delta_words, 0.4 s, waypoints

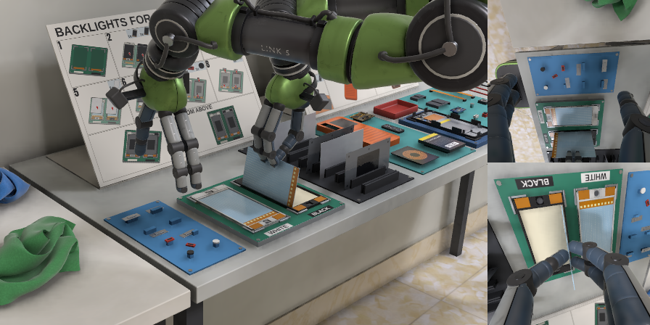R 64 482 1162, -21 97 -16, -73 -26 -63, 0, tips 0 -8 145, 12 8 147, -12 9 146. L -107 433 1005, 0 100 0, -56 1 83, 126, tips 0 75 145, 12 -74 147, -12 -74 147. Base. Camera 1366, 1 39 92, 100 -3 0

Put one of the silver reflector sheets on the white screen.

R right 33 down 47 away 29 ccw 1 open 27t500485500i500514500m500513500 L right 0 B500500500
